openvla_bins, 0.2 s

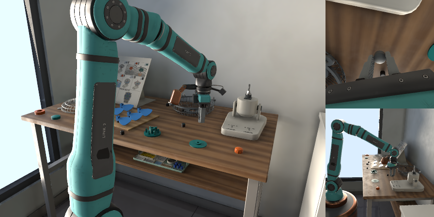R 178 46 1115, 0 95 32, 0 32 -95, 29. Base. Camera 441, 0 -95 -32

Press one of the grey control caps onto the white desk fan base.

150 109 107 128 121 126 0 128 128 128
